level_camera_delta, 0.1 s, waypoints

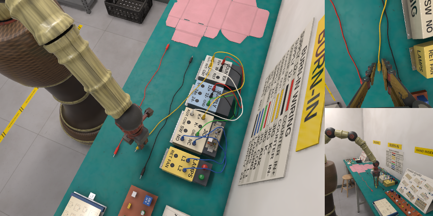R -132 854 211, -3 100 -2, 81 1 -58, 19. Base. Camera 895, -4 92 39, 100 5 0

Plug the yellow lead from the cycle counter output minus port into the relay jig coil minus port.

R501516500499499499500 B500500500
